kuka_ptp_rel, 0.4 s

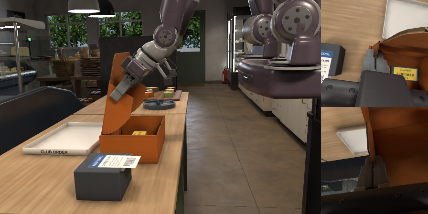R joints -11 5 55 92 25 -16 -17, 528 -121 213, 67 2 -74, -3 100 0, 6. L joints -12 29 16 119 17 -26 -8, 528 115 212, 67 -2 -74, -4 -100 -1, 6. Torso joints 774. Base. Camera 299 949 351, 12 -97 -21, -99 -11 -3

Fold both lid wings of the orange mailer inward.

R: PTP_REL {A1 -5.44, A2 -0.55, A3 5.11, A4 2.30, A5 7.25, A6 -14.89, A7 6.11}
R: GRIP(0.0)
L: PTP_REL {A1 -5.05, A2 -0.71, A3 7.56, A4 0.81, A5 7.91, A6 -14.75, A7 6.30}
L: GRIP(0.2)
